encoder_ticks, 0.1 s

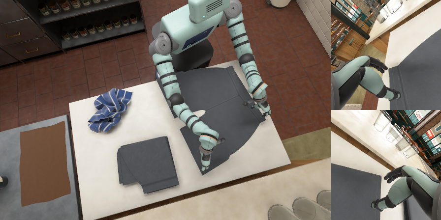R joints 78 29 2 57 37 -113 71, 736 -340 914, -2 0 -100, 81 -59 -1, 60, tips 13 3 104, 18 76 105, 4 76 105. L joints 79 9 -16 74 51 -137 102, 669 68 913, -1 0 -100, -92 -40 1, 60, tips 13 -3 105, 17 -75 105, 3 -76 105. Torso joints 147. Base. Camera 675 -495 1943, -26 11 -96, 51 86 -4
2936,2374,2070,2695,2464,765,2859,60,13,3,104,18,76,105,4,76,105,2943,2147,1866,2894,2624,488,3206,60,13,-3,105,17,-75,105,3,-76,105,147,0,0,2048

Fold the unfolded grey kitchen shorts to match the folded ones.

2959,2380,2033,2611,2438,869,2830,60,13,3,104,18,76,105,4,76,105,2946,2168,1829,2858,2606,562,3190,60,12,-3,104,17,-75,105,4,-76,105,145,0,0,2048
